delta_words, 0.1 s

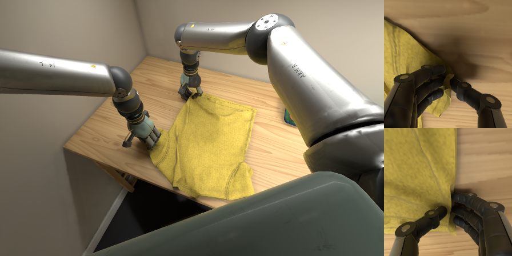R -2 579 594, 2 100 7, -93 0 36, 6, tips 0 -10 141, 23 16 144, 0 14 145, -23 15 145. L -176 580 337, 6 100 -3, -93 6 37, 5, tips 0 10 141, 23 -13 144, 0 -13 144, -23 -13 144. Base. Head -18 55. Camera 596, 0 82 57, 100 0 0

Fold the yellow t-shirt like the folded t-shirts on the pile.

R right 5 down 4 near 2 tipright 1 close 5t500502499i500496500m500497500r500497500 L right 3 down 3 near 1 tipaway 0 close 3t500498500i500502501m500502501r500502501 B500500500
